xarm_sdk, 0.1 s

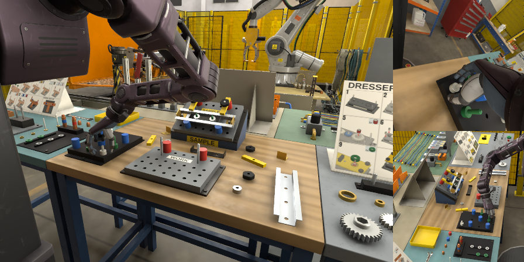R 299 117 34, 0 -1 -100, -50 87 0, 37, tips 12 14 104, 20 64 106, 5 64 105, -8 34 56, -18 33 50. Base. Camera -230 -433 366, 87 36 -34, 39 -92 2
arm.set_servo_cartesian([299.1, 117.1, 34.4, -179.8, -0.4, -150.3])
arm.set_gripper_position(395)
arm.move_thumb(12.5, 13.9, 104.4)
arm.move_index(20.2, 63.8, 105.7)
arm.move_middle(5.3, 64.1, 105.3)
arm.move_ring(-8.2, 33.5, 55.5)
arm.move_little(-18.0, 33.0, 50.1)
base.move(0.0, 0.0, 0.0)

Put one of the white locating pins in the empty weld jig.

arm.set_servo_cartesian([299.4, 116.9, 34.7, -179.8, -0.3, -150.3])
arm.set_gripper_position(320)
arm.move_thumb(12.5, 18.9, 104.4)
arm.move_index(20.2, 57.7, 105.7)
arm.move_middle(5.3, 59.1, 105.3)
arm.move_little(-17.9, 33.1, 50.2)
base.move(-0.1, -0.1, 0.0)
